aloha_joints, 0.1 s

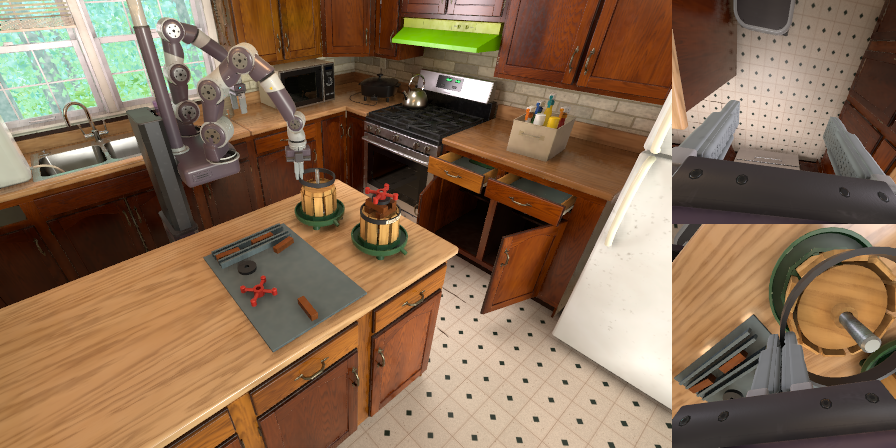R joints 41 8 33 111 -2 31 77, 287 -394 1130, -4 1 -100, 89 -45 -4, 6. L joints 0 2 -8 134 1 51 -1, 320 186 1272, 0 -1 -100, 1 100 -1, 94. Torso joints 895. Base. Camera -373 -1528 1777, 49 66 -57, 79 -61 -3
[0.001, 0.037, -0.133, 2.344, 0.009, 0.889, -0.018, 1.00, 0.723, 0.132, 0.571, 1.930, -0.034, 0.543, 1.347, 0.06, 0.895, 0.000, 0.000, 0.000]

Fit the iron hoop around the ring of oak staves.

[0.002, 0.036, -0.133, 2.345, 0.009, 0.889, -0.020, 1.00, 0.710, 0.168, 0.602, 1.921, -0.032, 0.478, 1.345, 0.00, 0.895, 0.000, 0.000, 0.000]
